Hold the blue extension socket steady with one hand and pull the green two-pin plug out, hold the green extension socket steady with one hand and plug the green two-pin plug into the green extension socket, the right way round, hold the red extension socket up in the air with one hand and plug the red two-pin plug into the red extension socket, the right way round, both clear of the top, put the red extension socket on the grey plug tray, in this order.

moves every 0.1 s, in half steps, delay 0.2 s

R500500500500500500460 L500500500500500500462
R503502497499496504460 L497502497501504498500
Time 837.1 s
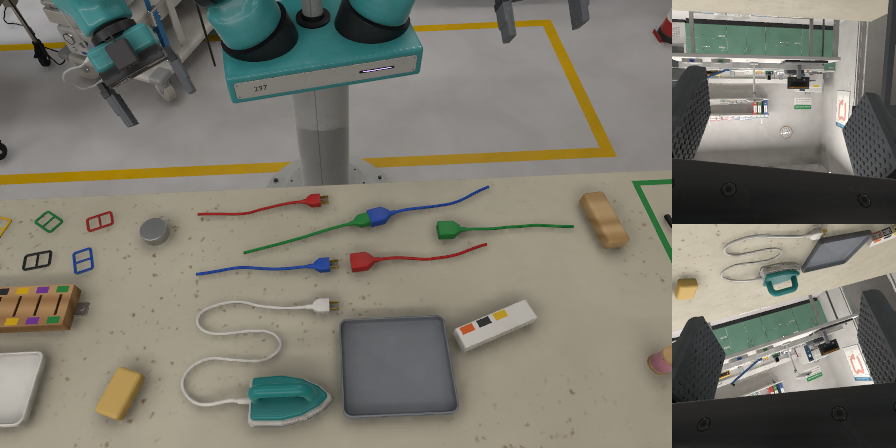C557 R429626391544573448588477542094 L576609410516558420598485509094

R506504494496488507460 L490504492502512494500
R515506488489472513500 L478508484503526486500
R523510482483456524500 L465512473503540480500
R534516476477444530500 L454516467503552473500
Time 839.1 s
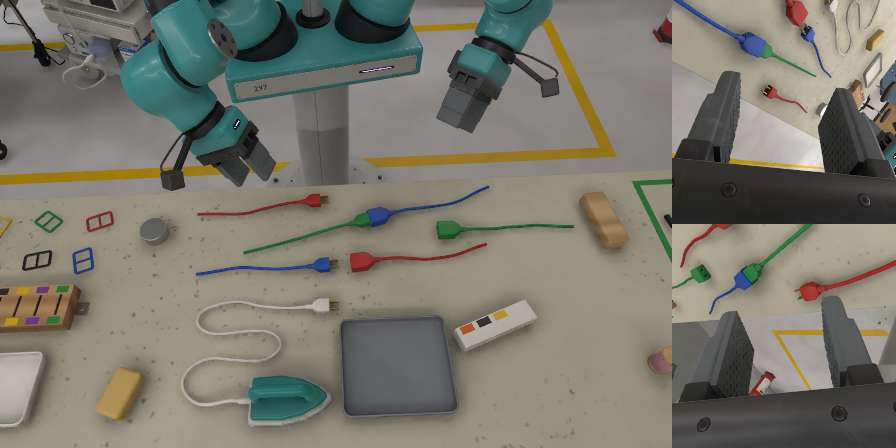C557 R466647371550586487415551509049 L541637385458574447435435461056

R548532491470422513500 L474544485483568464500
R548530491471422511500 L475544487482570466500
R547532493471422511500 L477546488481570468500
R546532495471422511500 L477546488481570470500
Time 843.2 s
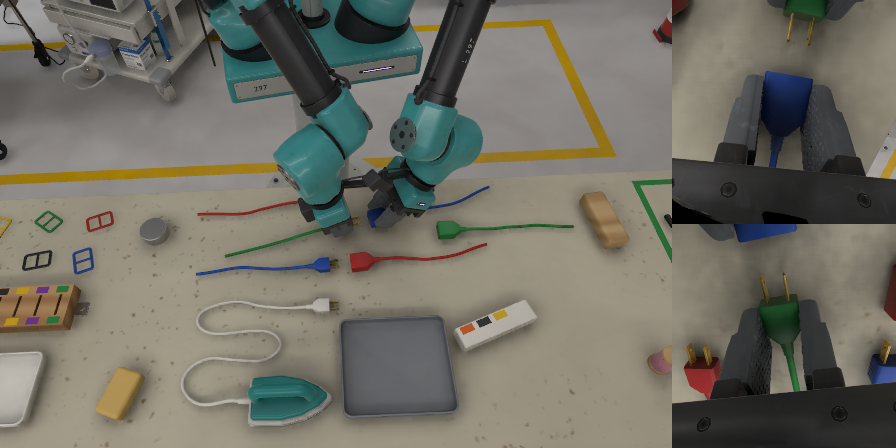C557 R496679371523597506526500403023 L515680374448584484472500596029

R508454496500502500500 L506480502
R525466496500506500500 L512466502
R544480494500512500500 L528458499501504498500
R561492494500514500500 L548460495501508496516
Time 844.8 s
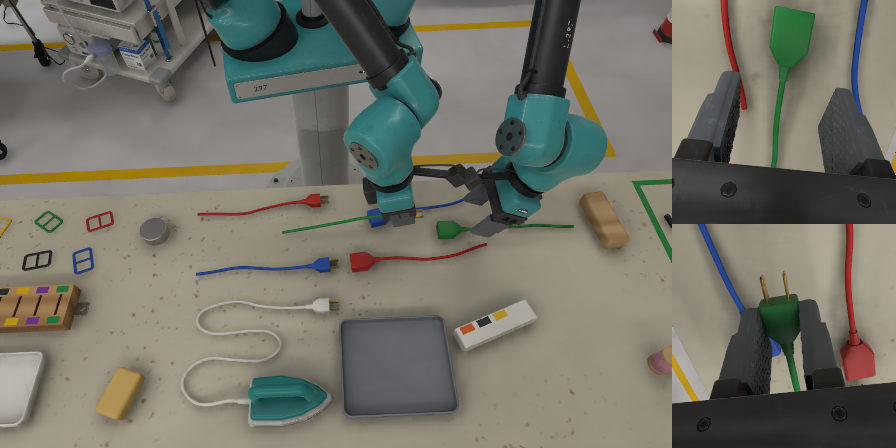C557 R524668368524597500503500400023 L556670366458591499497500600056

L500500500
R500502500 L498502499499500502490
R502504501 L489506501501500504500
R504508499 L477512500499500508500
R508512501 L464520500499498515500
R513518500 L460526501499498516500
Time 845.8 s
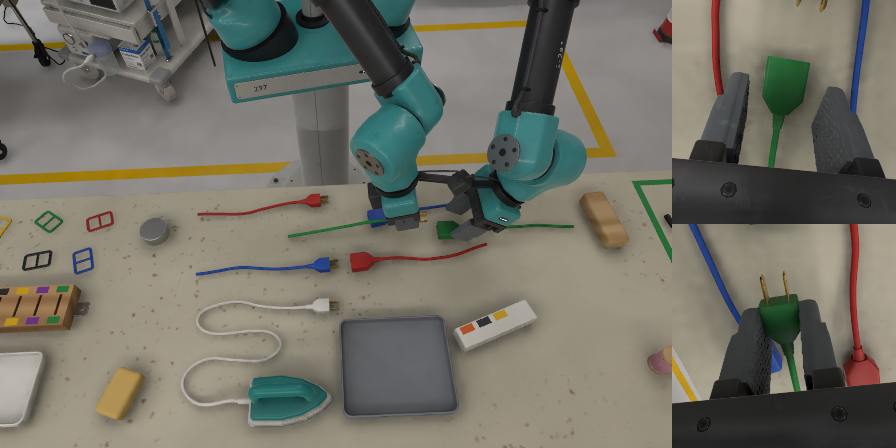C557 R526673368524597501503500400023 L547677366447585498497500600046

R511518499 L501512498499500502460
R508518501 L501506498500500500460
R508516501 L500500500500500500466
R509514499
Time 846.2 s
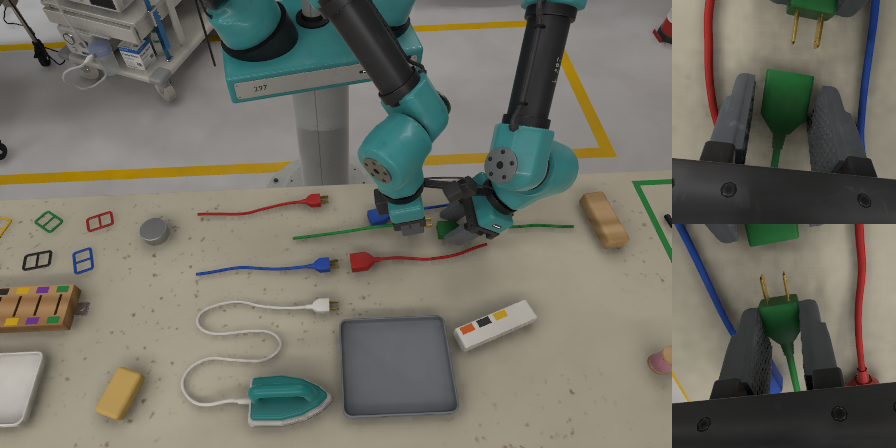C557 R529677368524597501504500400023 L546680366445584498497500600030

R504510499 L500498500
R502506501 L500496500
hold
hold
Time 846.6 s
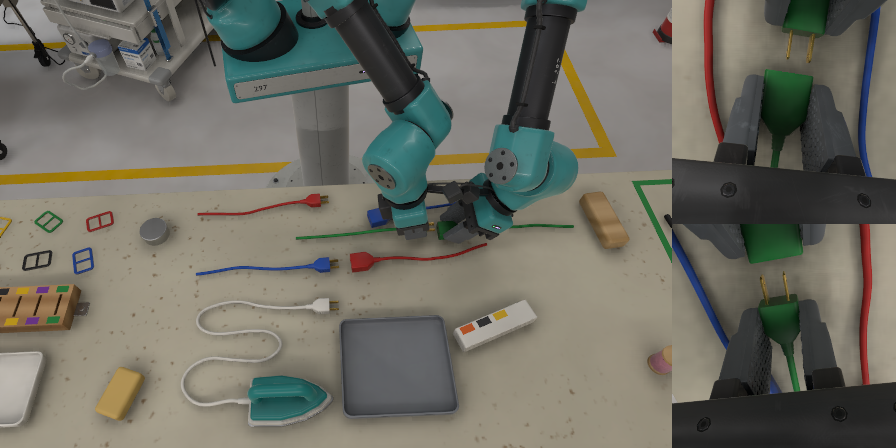C557 R530680368524597501504500400023 L546680366445584498497500600029

hold
R501500498
R501502496
R503504497
R503504497
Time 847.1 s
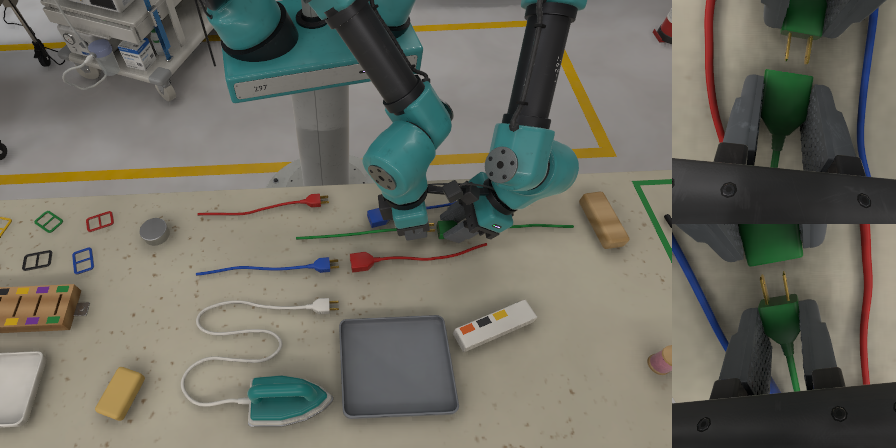C557 R531680368524597501504500400023 L546680366445584498497500600029

R505504498
R507502498
R509500499
R510500501
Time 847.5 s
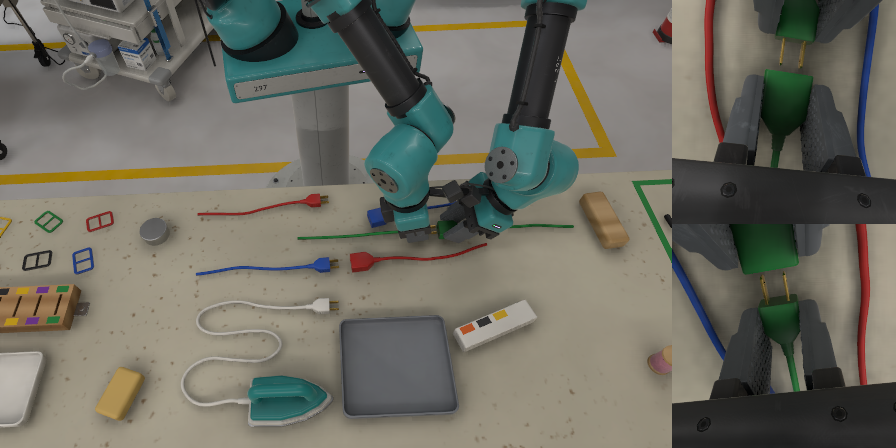C557 R532681367524597501504500400023 L546680366445584498497500600029

R512500502
R516498501 L496500499
R521498501 L492500499
R523500501 L487500500
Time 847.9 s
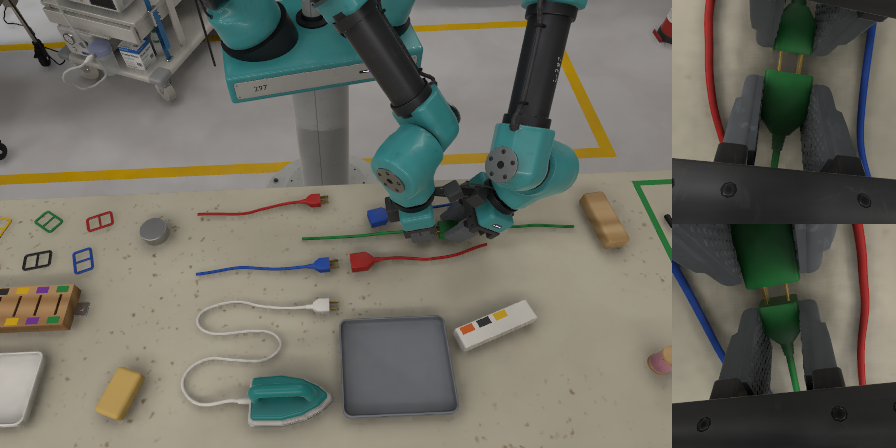C557 R534681367524597501504500400023 L546679366446584498497500600029

R521500501 L485502499
R520500503 L481502500
R516500501
hold
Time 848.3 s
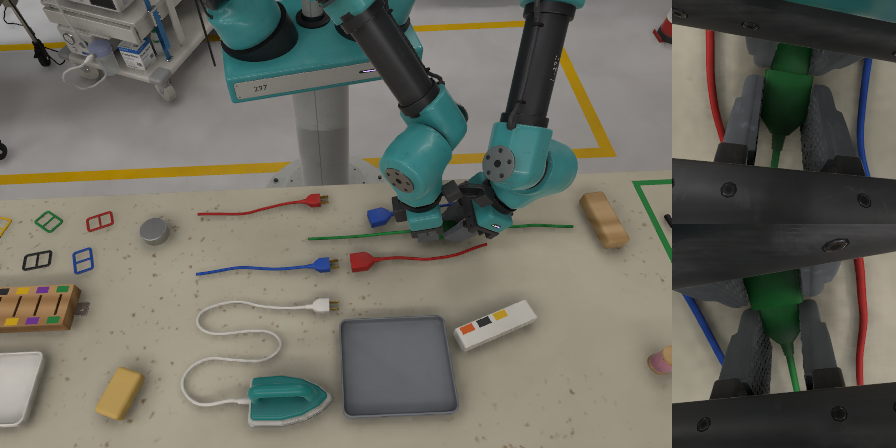C557 R536681367523597501504500400023 L546679366446584498497500600029

R510500501 L487502500
R506500502 L491502501
R499500502 L497502501
R494500500 L503502499
L504502499
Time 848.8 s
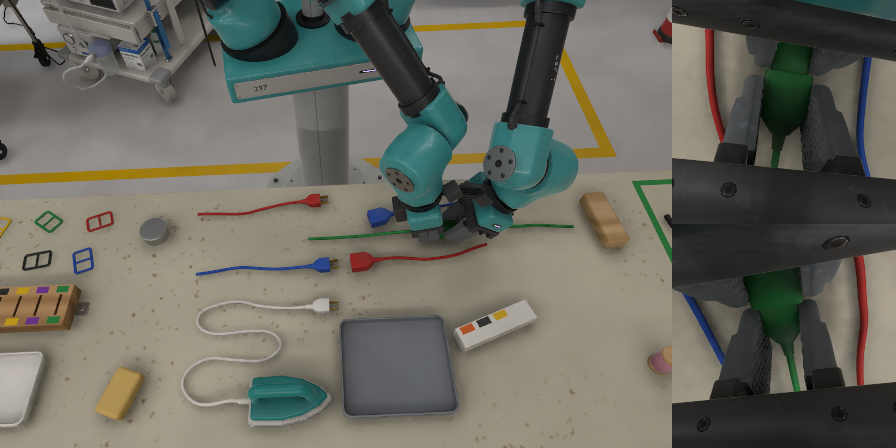C557 R536681367524597501504500400023 L546679366446584498497500600029

hold
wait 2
R497500501 L504502499
R498502499500500500510 L503504499501500498511
R498502499500500500509
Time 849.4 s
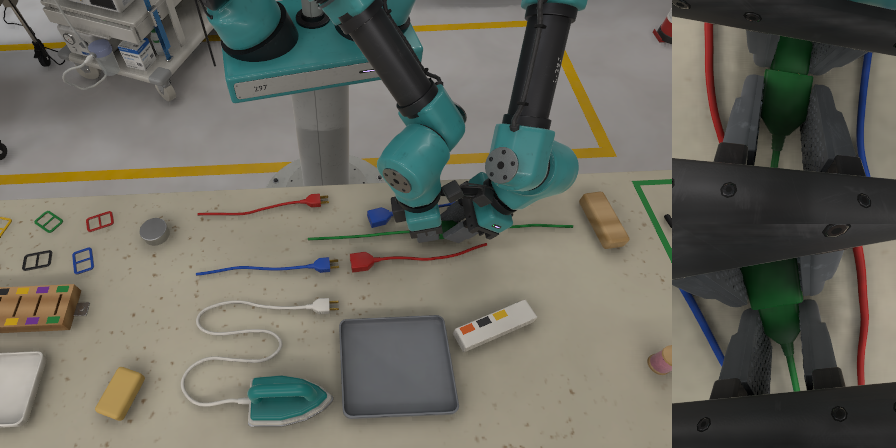C557 R536681367524597501504500400023 L546680366445583498497500600029

hold
hold
R500496500 L500498500
R497486501 L504488501
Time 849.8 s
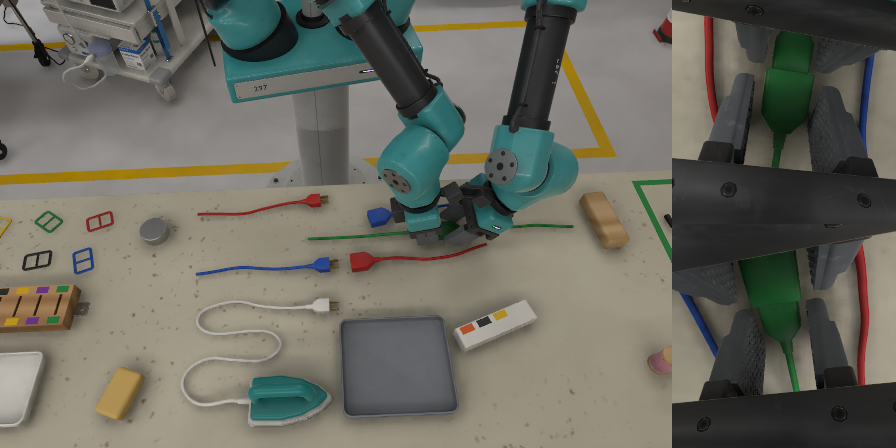C557 R536682367524597501504500400032 L546680366446584498497500600040

R491474501 L506474500
R482462502 L505460498
R472456503500500500518 L500456494501498498516
R459466509501498498500 L481468487499498496500
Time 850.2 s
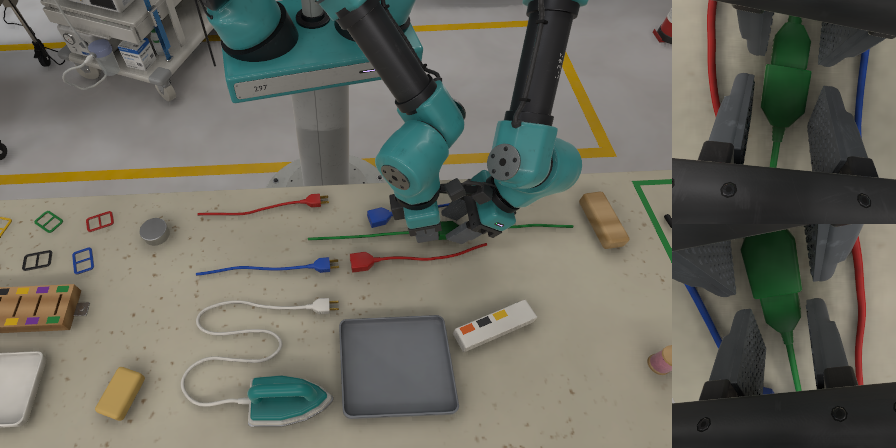C557 R534678367524597501504500400032 L547676366446584498497500600040

R444484515 L458484479500496494500
R427496522501498496500 L439496473501496492500
R413500527501498496500 L432500470501496492500
R404500528499498496500 L426502468501496492500
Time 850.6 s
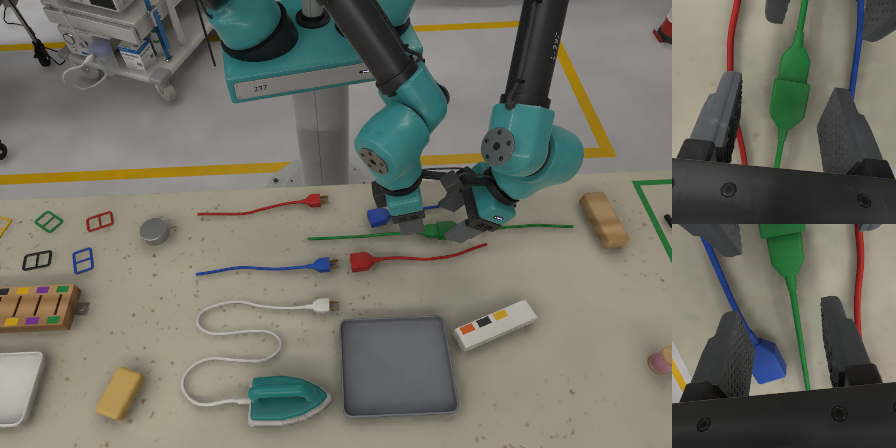C557 R524672370526597501505500400050 L541670363449586497494500600056

R403500530499496496500 L431500468501494492500
R403500530502496494500 L434500469501494492500
R401502530502498494500 L439502473501496492500
R404502528501498496500 L452502479500498494500
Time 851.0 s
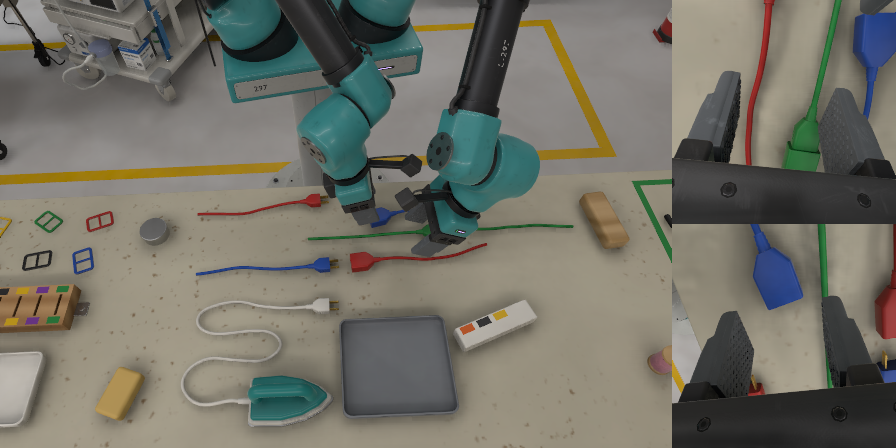C557 R503672376529596502507500400050 L526670355454589496490499600056

R406502529501496496500 L467500485499498496500
R418500525 L486500493
R433500522501498498500 L494500498
R457500515501498498500
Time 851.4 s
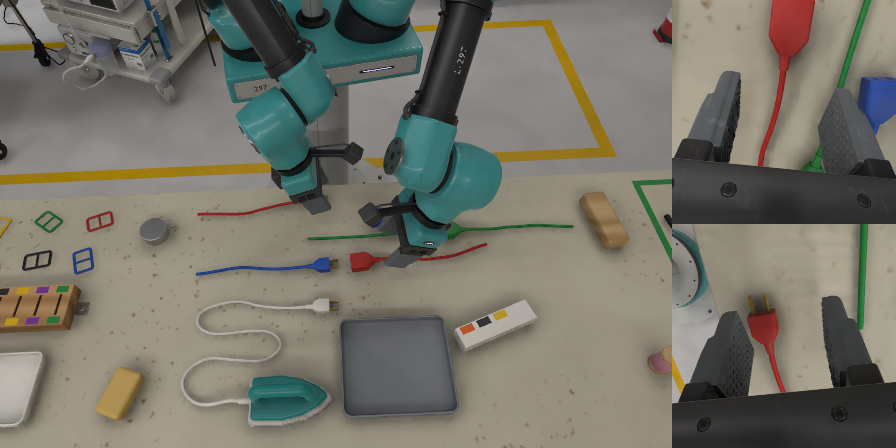C557 R482672382533594503509500400050 L517671351458591496488500599056

R472502507
R489502502
R496500501
hold
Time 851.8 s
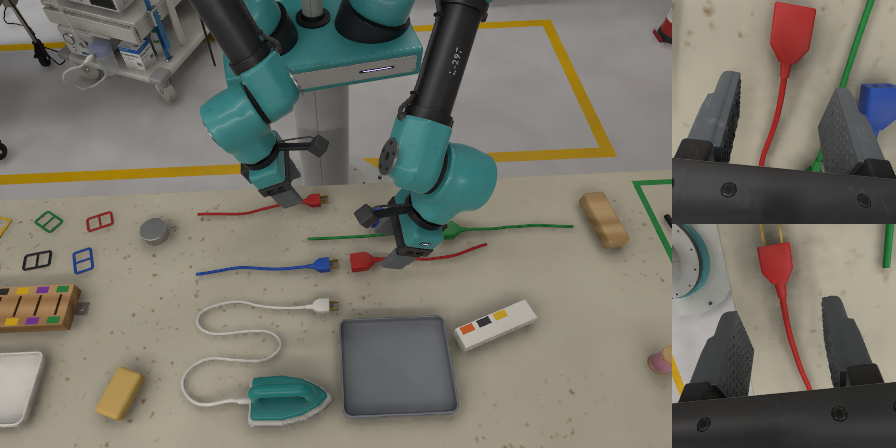C557 R474672385534594503510500400050 L517670351458591495488500599056

hold
R508506501499500502492 L488504498498498506492
R518512502500500506500 L475510498498498512500
R528520503499502510500 L465518497498498518500
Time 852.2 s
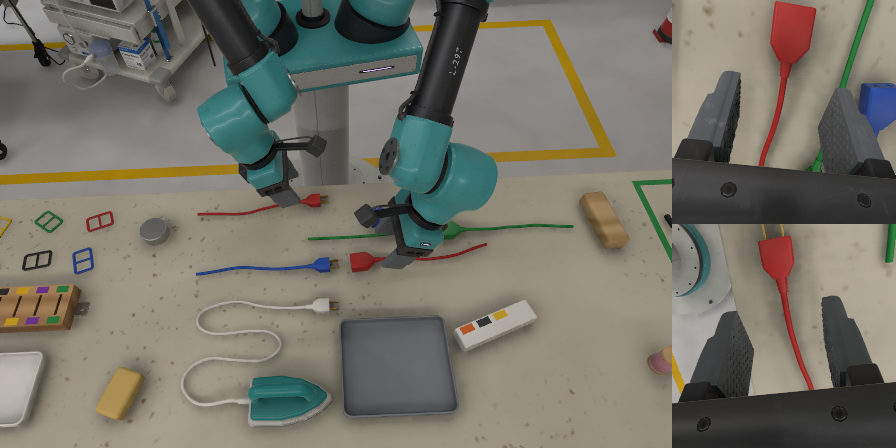C557 R474672385533594503510500400043 L516671351457590495488500599054

R533526503498502512500 L460522495497496522500
R530528504499502510500 L463526496497496520500
R522528503500500506500 L472526497499498515500
R510524501499500504500 L485522499499500508500
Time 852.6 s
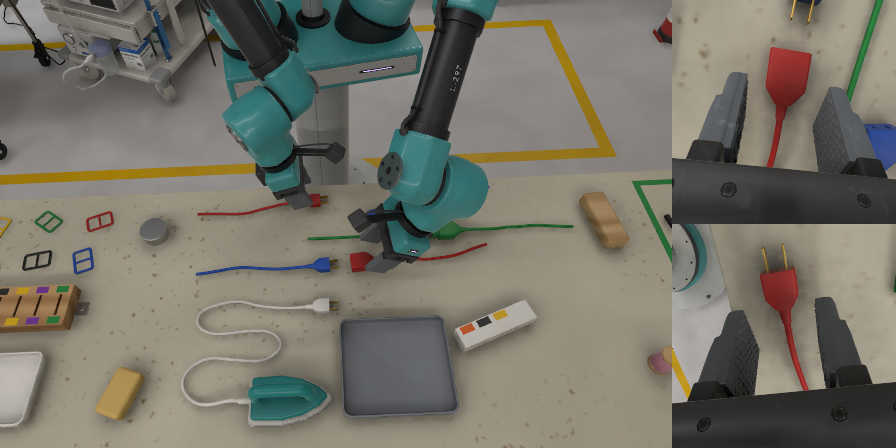C557 R480678386526597502509500400042 L508676350445583492486500599048

R502520501 L496518501
R500510500 L500510500
R500506500 L500506500
hold
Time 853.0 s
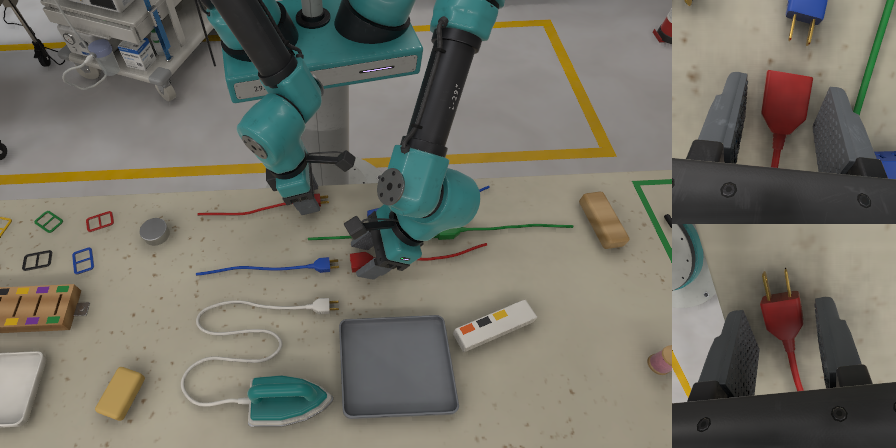C557 R482682386524597502509500400042 L506679350442581492486500599048

hold
hold
R501500498500500500460 L500500500500500500460
R501500498500500500460 L500500500500500500460
R500500500500500500462 L500500500500500500460
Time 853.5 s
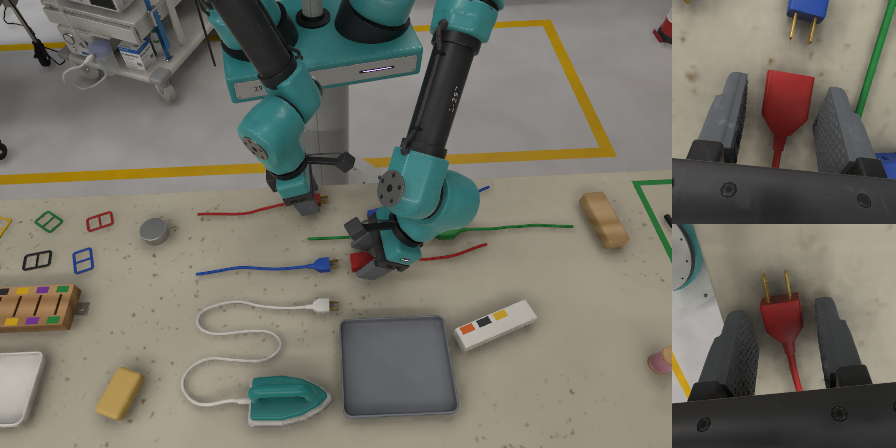C557 R482682386524597502509500400038 L506680350442581492486500599048

L500500500500500500461
hold
hold
R500498500 L500498500
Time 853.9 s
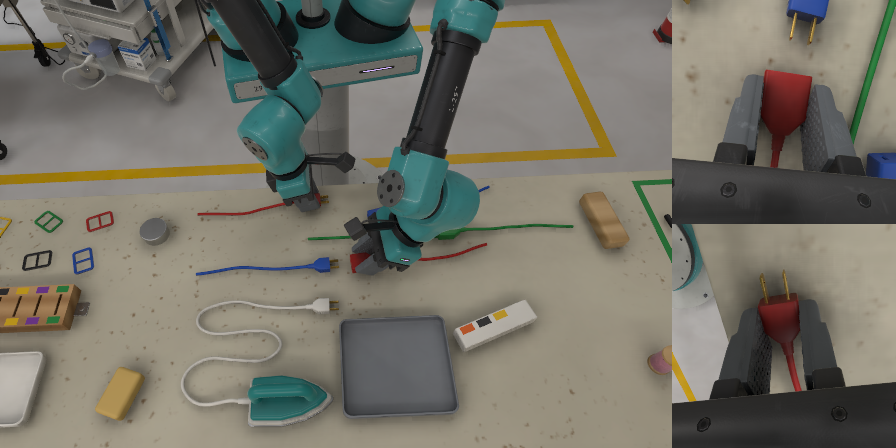C557 R482682386524597502509500400023 L506680350442581492486500599029

R500494500 L500494500
R500480500 L500480500
R498462499 L500462500
R497440490 L497436509
R495426473 L489414526
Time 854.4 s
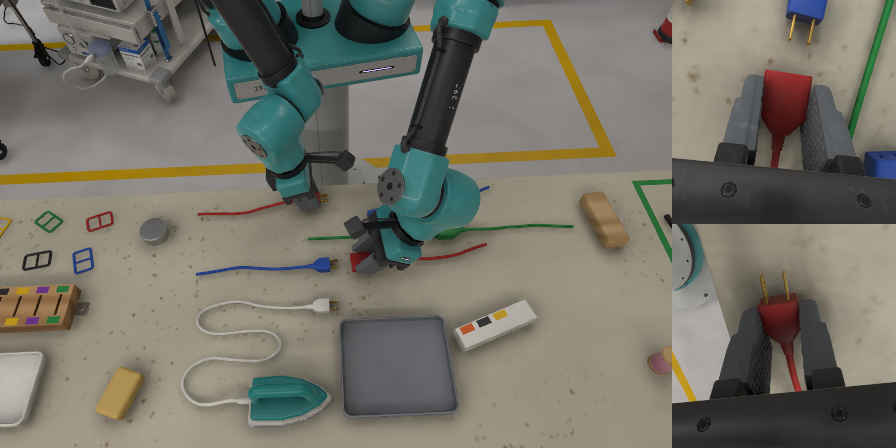C557 R482679386524597502509500400023 L506677350442581492486500599029

R491418457502498501500 L483402538500502500500
R488424441 L479410548500504500500
R487428432500498500500 L479422548500504500500
R488434430500496500500 L485444537
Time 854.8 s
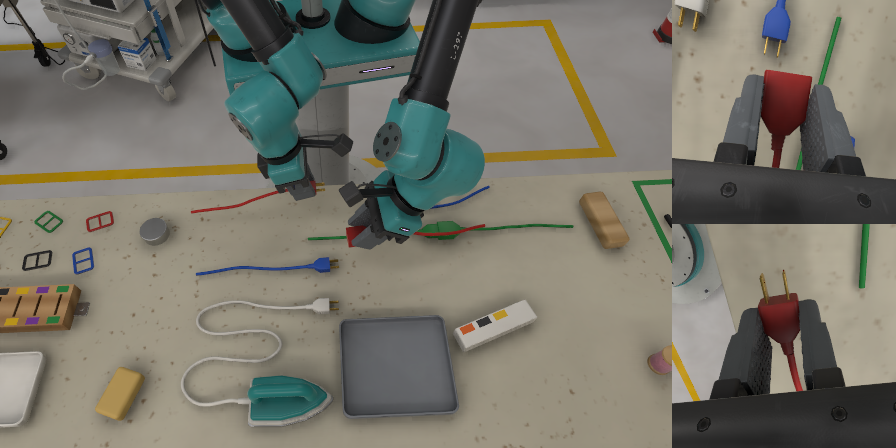C557 R480663379524597503509500400023 L503658356442581492486500599029

R494442439 L490464524502502501500
R503458454 L494484511
R511478474 L497496501500502500500
R520494490
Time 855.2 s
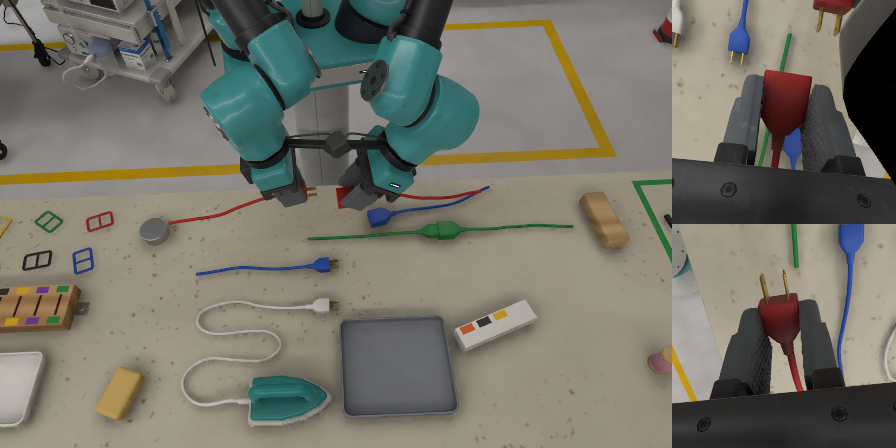C557 R479649365524597503511500401023 L500647364442581493488500599029

R522500499
R518502502
R512502502
hold
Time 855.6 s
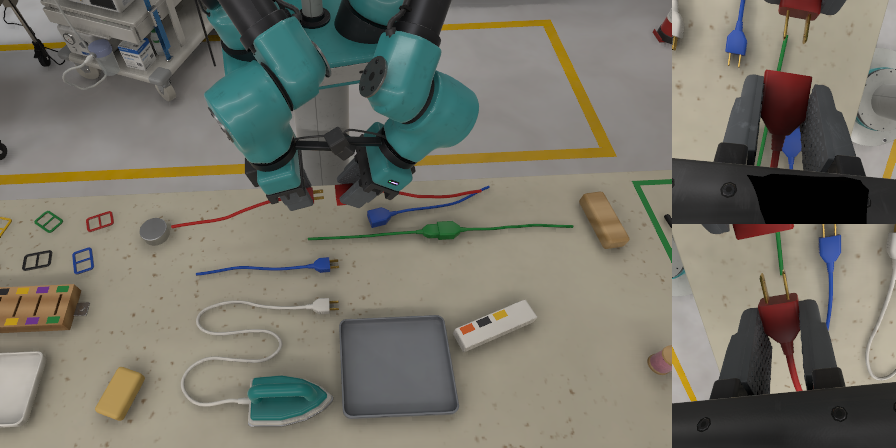C557 R482648363524597503511500401023 L500647364442581493489500599029

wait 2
R502502501
R504504499
R506504500
R508504501
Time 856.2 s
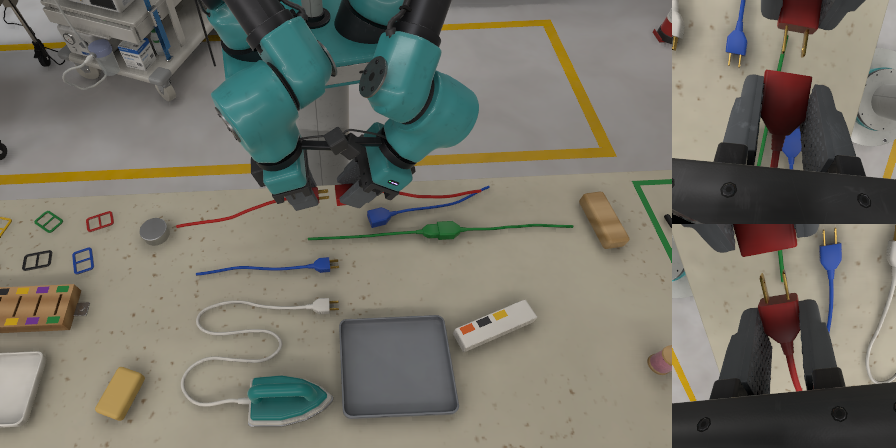C557 R484648363524597503511500401023 L500647364442581493489500599029

R510504501
R510504501
R508502501
R510500501
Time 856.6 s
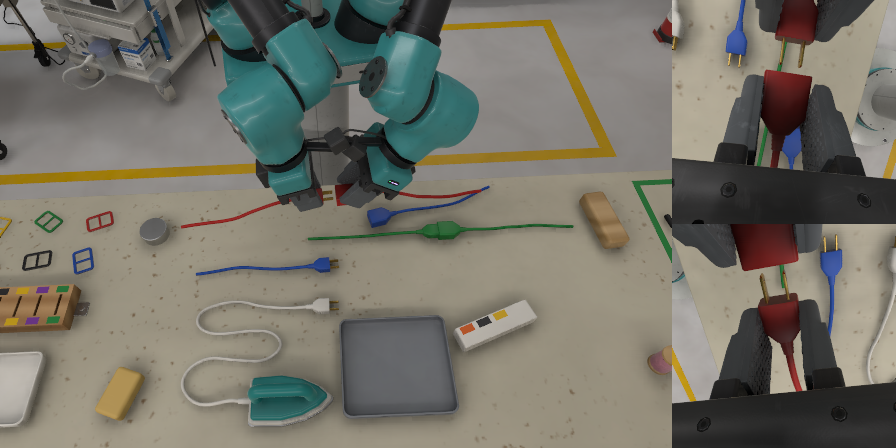C557 R486649363524597503511500401023 L500647364442581493489500599029

R513498500
R516498501 L498500499
R520500503 L492500499
R522500503 L485500499
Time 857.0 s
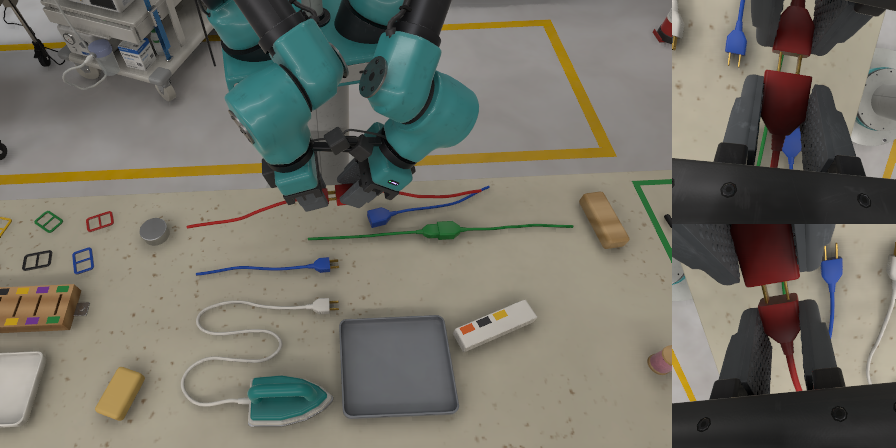C557 R488649364524597503511500401023 L500647364442581493489500599029

R520500503 L485500499
R520500503 L484500499
L484502499
hold
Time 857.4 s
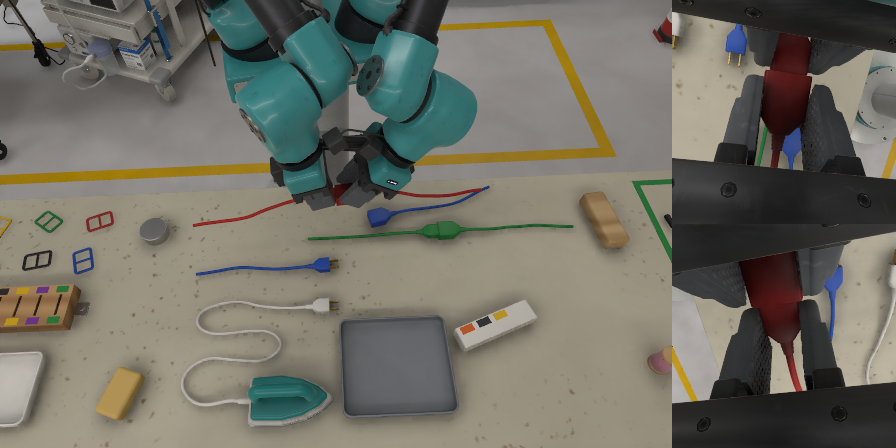C557 R490649364523597503511500401023 L500647364443582493489500599029

R509500503 L485502499
R506500502 L492502499
R500500500 L498502499
R496500501 L502502501
R494500500 L504502501
hold
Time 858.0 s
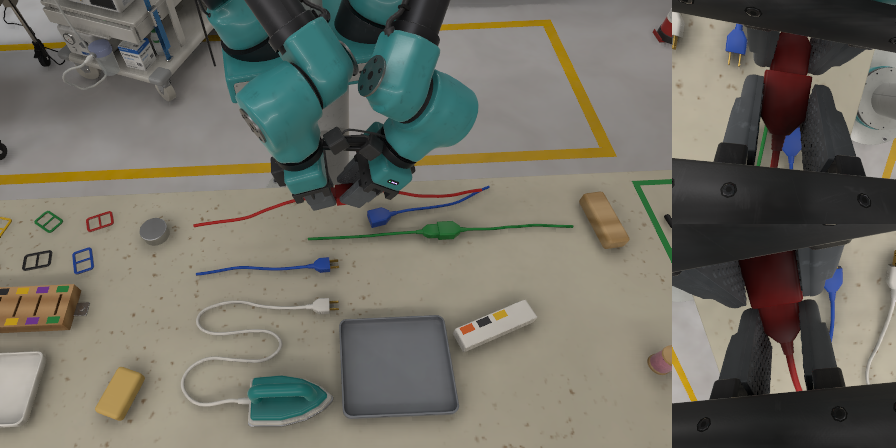C557 R490649364524597503511500401023 L500647364442581493489500599029

hold
hold
R496498499500500500527 L504500499
R498498499 L503500499
hold
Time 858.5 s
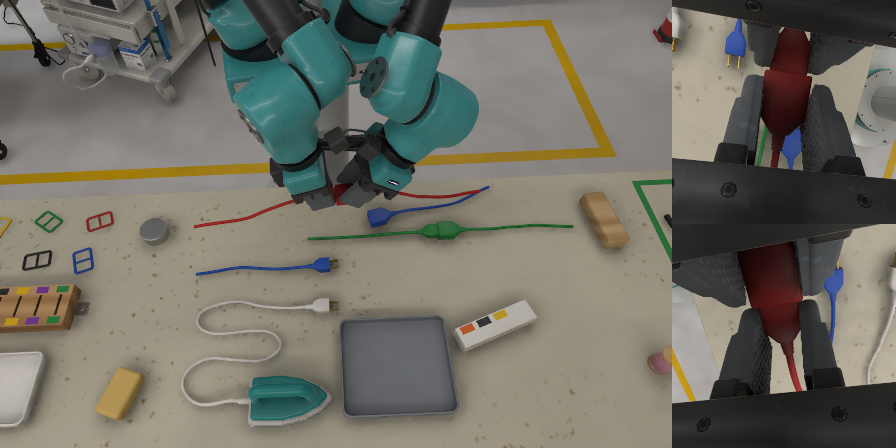C557 R490649364525597503511500401023 L500647364441581493489500599029

R498494499
R490476499
R475456500
R451446507499500496500 L499500497500496500500
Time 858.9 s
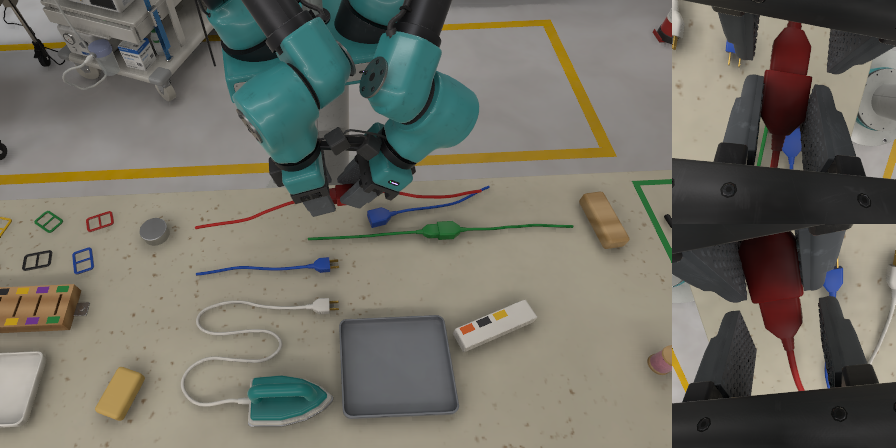C557 R490648364525597503511500401050 L500647364442581493489500599029

R429448516501500492500 L501500492500492500500
R415460526501500490500 L504500482500486500500
R407476532502500488500 L508500469500478500500
R404482535503502486500 L511500455500466500500
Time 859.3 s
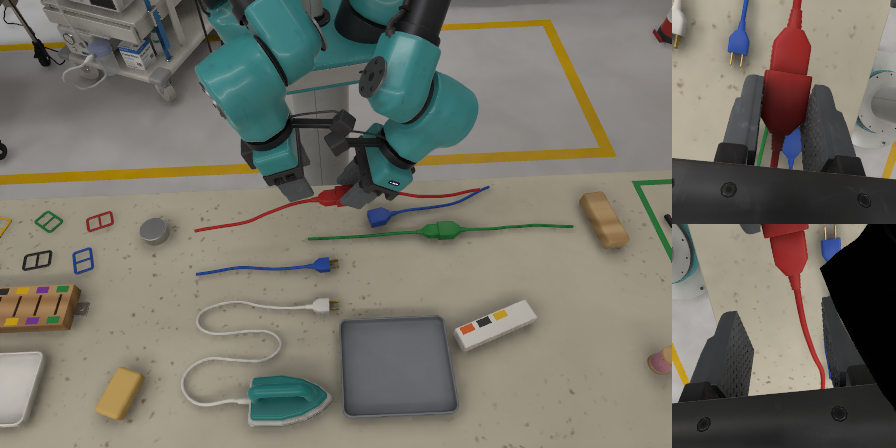C557 R478637366529596503511500401050 L500647362442581491485500599029

R409486532503502486500 L514500446500456500500
R426488525502500488500 L518500436498448499500
R452492517 L520500429498442499500
R476496509501500498500 L520500431498444499500
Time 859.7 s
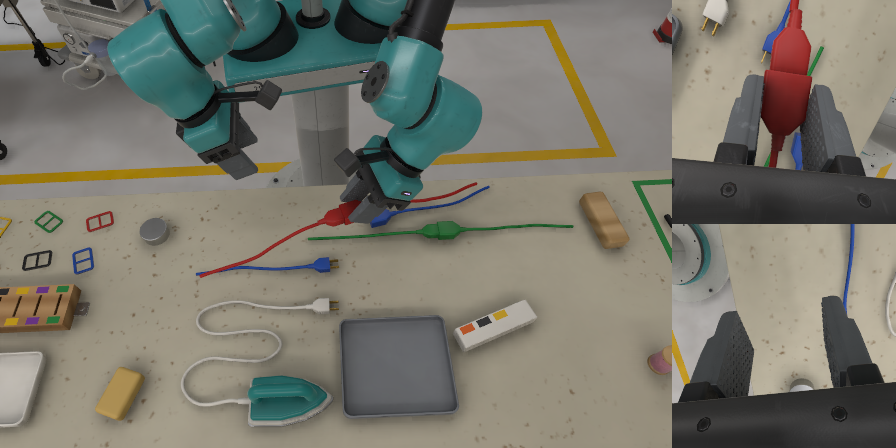C557 R457633373539592504510500401050 L503647352446581476458500591029

L519500437499448497500
L518500443501452498500
L516500453498460499500
L514500460498466499500
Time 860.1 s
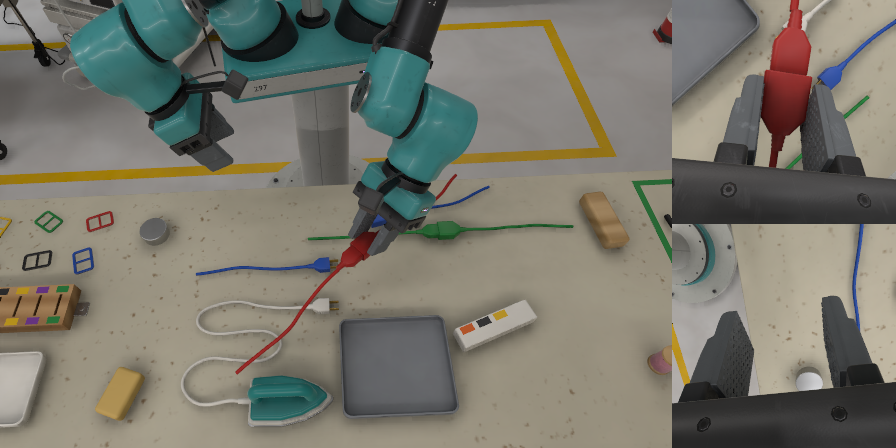C557 R453633375540591504510500401050 L507647338461581456426500567029

L513500462498468499500
L513500462498468499500
L513500462500468500500
L512500464500470500500
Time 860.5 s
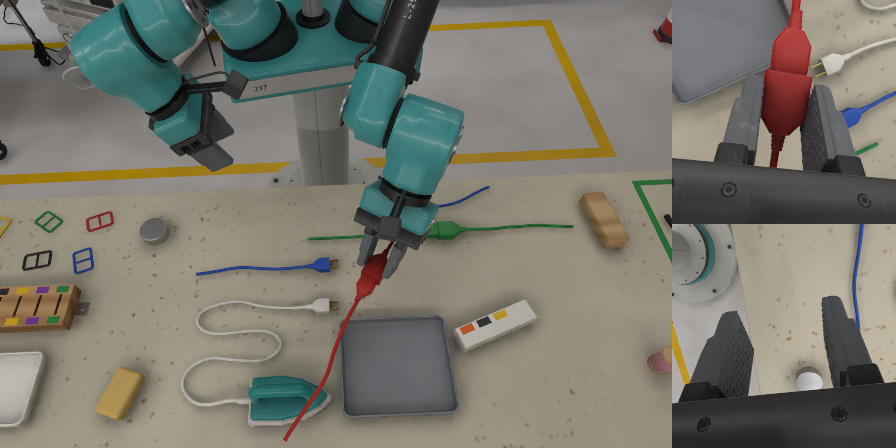C557 R453633375540591504510500401050 L510647329473581447411500546029

L513500462498468499500
L516502455498462499500
L518508447498454499500
L517532449498456499500
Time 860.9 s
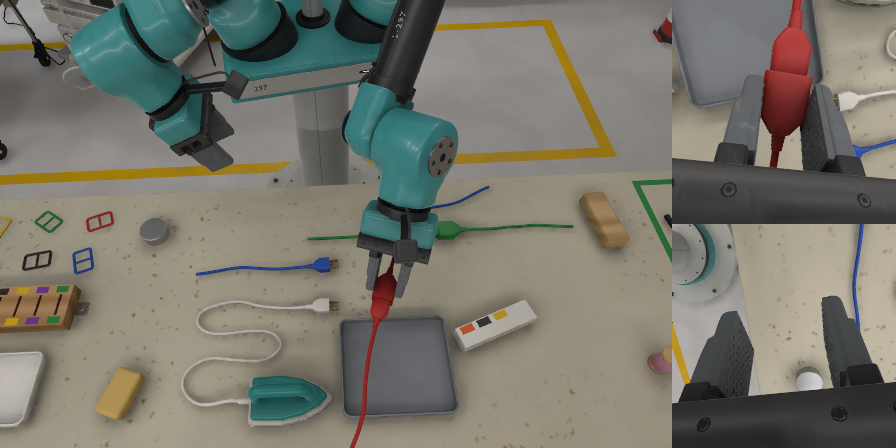C557 R453633375540591504510500401050 L513647321487581443403500523029

L515560456498464499500
L510580470497476501500
L508588482499484502500
L505576491500492500500
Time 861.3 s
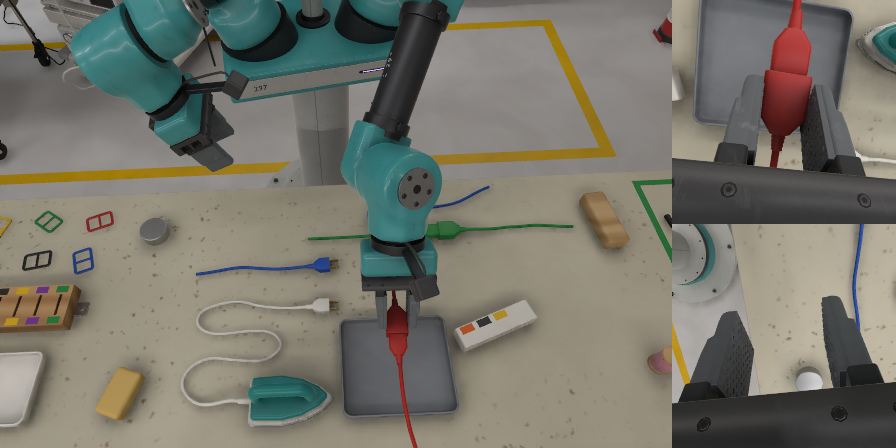C557 R453633375540591504510500401050 L516657311504580441400500494029

L501556498
L500532500
hold
hold
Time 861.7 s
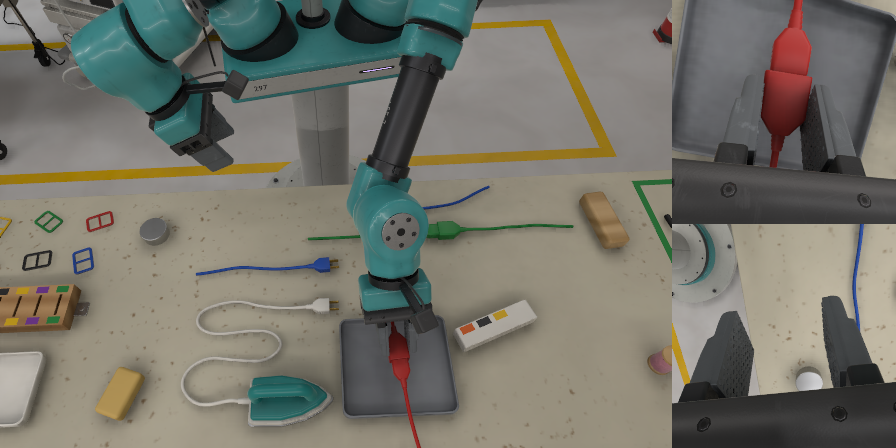C557 R453633375540591504510500401050 L517671309507580441401500489029

L501502503
L500508500
L500514500
L500520500
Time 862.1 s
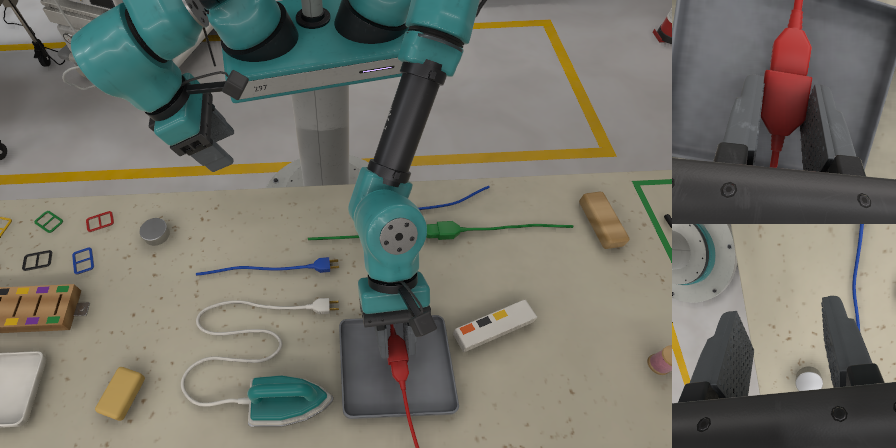C557 R453633375540591504510500401050 L517672309507580441401500489029

L500522500
L500522500
L500516500
L500512500500500500521
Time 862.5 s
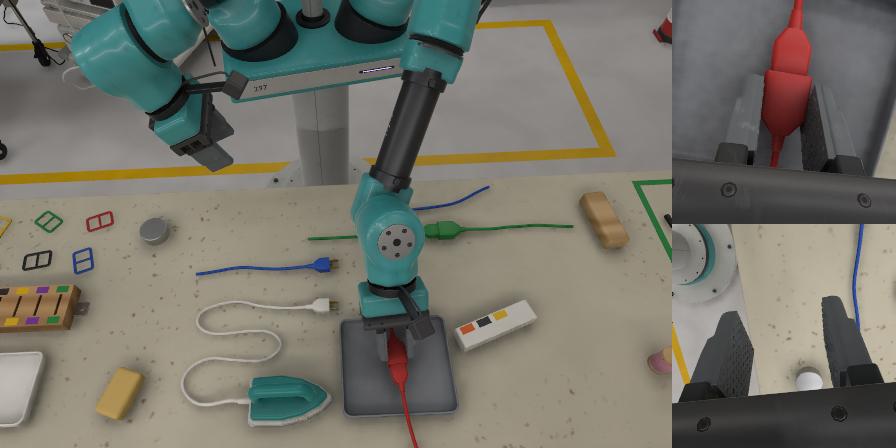C557 R453633375540591504510500401050 L517676309507580441401500489029

hold
hold
L500500500
hold
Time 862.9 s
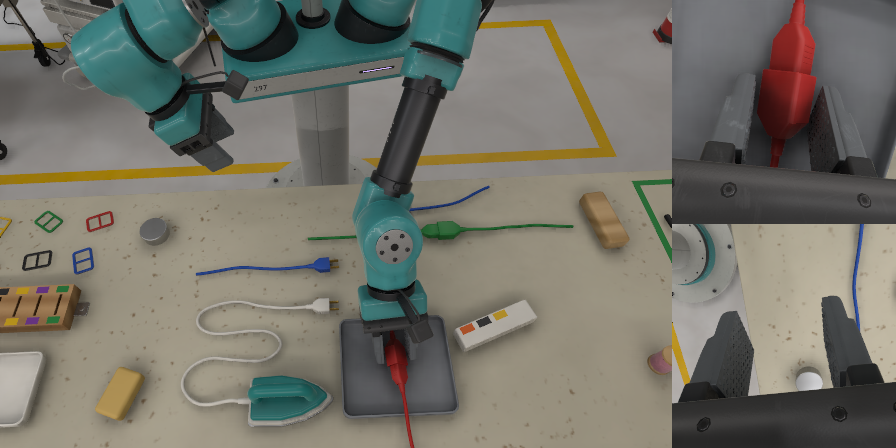C557 R453633375540591504510500401050 L517678309507580441401500489048

L500496500
L499488502
L500472506
L501456511
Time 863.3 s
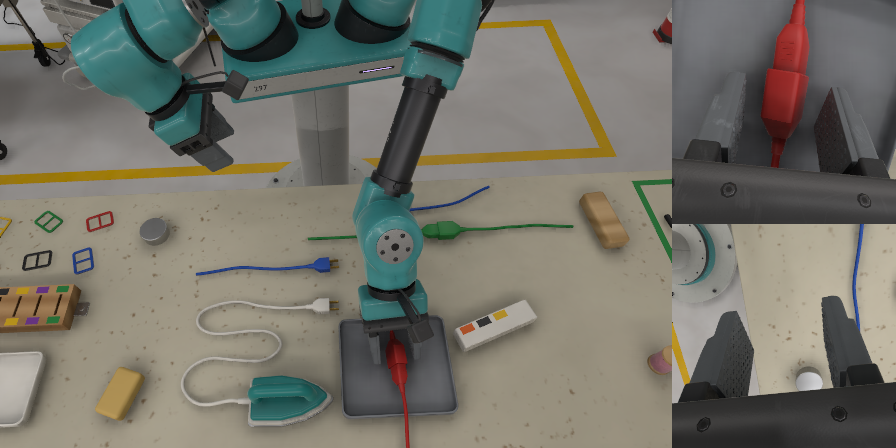C557 R453633375540591504510500401050 L517677309507580441401500489050

L500438523502500501500
L502426539
L503424554504500499500
L505430565506500500500
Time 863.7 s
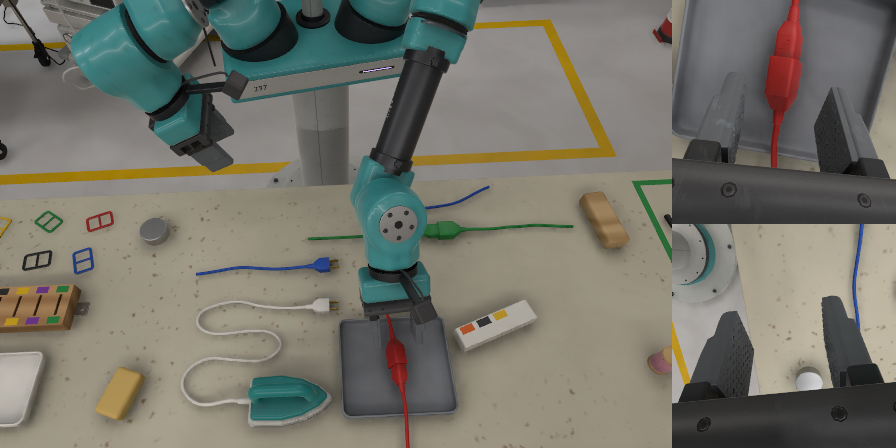C557 R453633375540591504510500401050 L517665314506581441401500489050

L505442565508500501500
L505454561508500501500
L503468546
L505480529504500501500
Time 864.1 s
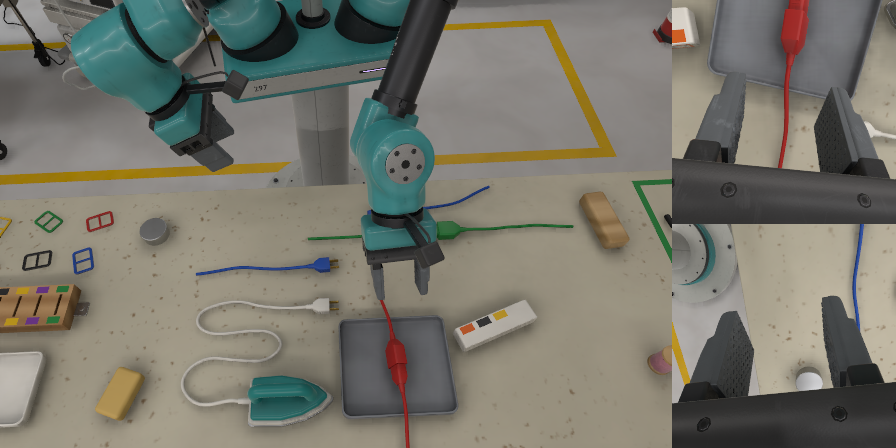C557 R453633375540591504510500401050 L518651328506583445401500489050

L501492515
hold
hold
hold
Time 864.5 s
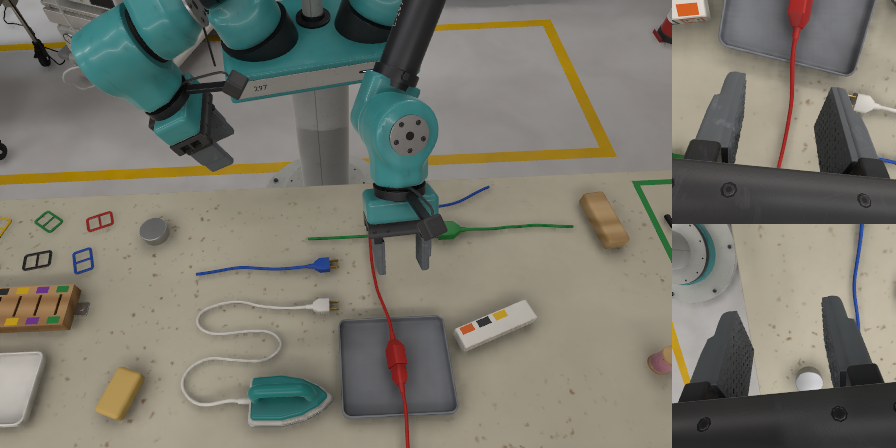C557 R453633375540591504510500401050 L518649332506584446401500489050

hold
hold
hold
hold
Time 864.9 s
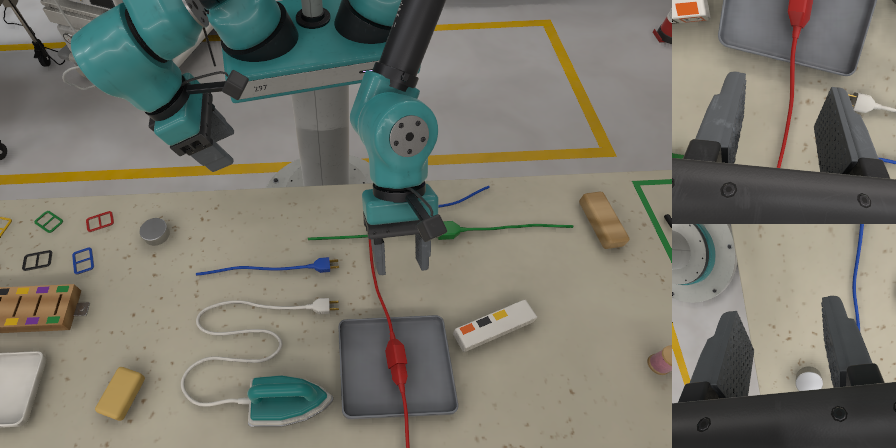C557 R453633375540591504510500401050 L518649332506584447401500489050

hold
hold
hold
hold
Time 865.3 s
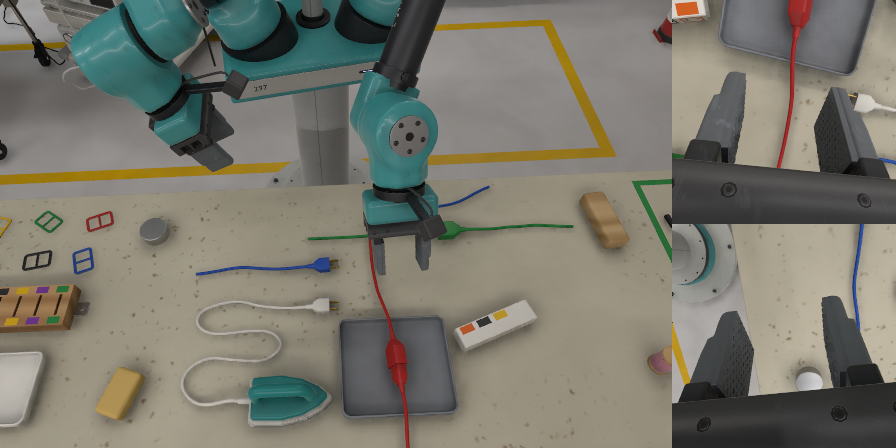C557 R453633375540591504510500401050 L518649332506584447401500489050

done
